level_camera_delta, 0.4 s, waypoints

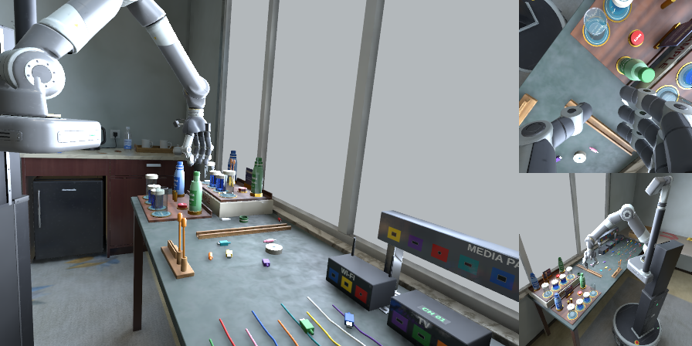R -251 154 1206, 2 100 5, 38 -6 92, 37, tips 0 -31 176, 30 29 178, 0 29 178, -30 30 178. Base. Camera 421, 1 15 99, 100 -8 0

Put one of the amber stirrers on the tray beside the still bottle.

R510500400499499500487t500510498i500493499m500493499r500492499 B500500500
